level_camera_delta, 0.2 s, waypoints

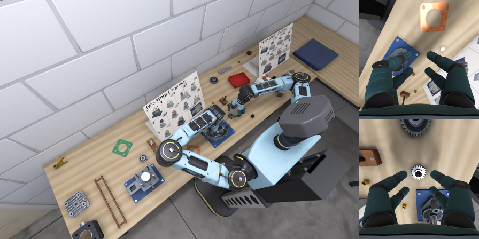R 423 999 594, 0 100 0, 60 0 -80, 42, tips 19 -29 131, 19 29 131, -19 29 131, -19 -29 131. L 201 906 397, 0 100 1, -97 0 24, 25, tips 18 21 130, 19 -20 130, -19 -20 130, -19 20 130. Base. Camera 1068, 4 88 46, 100 -4 0

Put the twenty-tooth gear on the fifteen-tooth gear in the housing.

R499517499500500501501t500500500i500500500m500500500r500499500 L424492457499457501507t500503501i500496501m500496501r500504501 B500500500
